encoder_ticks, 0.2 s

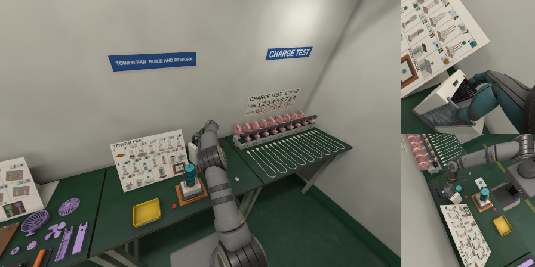R joints 0 55 -31 60 63 51 -67, 662 -97 176, 0 0 -100, 94 35 0, 57, tips 13 5 105, 20 75 105, 5 75 105. Torso joints 569. Base. Camera 22 127 775, 75 -29 -60, -36 -93 0
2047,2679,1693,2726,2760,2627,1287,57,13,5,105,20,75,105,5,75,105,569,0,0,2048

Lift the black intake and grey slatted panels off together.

2050,2690,1705,2736,2769,2607,1270,43,16,49,93,19,52,104,5,51,100,569,0,0,2048
